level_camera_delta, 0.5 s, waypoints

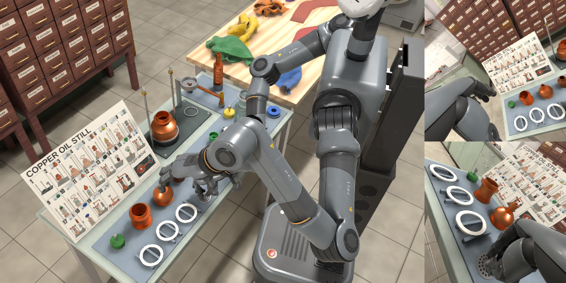R -29 1143 783, -6 100 1, -99 -6 8, 2, tips 16 36 123, 24 57 125, 6 53 123, -13 40 63. L -53 776 557, 0 100 0, 95 0 -32, 96, tips 17 13 122, 29 -106 123, 6 -107 125, -18 -107 121. Base. Camera 1956, 0 74 67, 100 0 0

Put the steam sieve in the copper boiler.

R475440537500501499498t502508497i499493498m500499500r500500496 L500500500 B500500500
